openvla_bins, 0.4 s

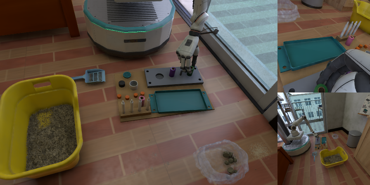R 325 -153 1178, 21 72 67, -68 60 -42, 29, tips 21 42 177, 34 93 178, 9 91 177, -14 61 80, -31 59 72. Base. Camera 895, 4 -62 -78

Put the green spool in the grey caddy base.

128 128 128 128 128 128 77 128 122 128 128 132 128 128 133 128 129 125 133 128 126 132 128 128 128
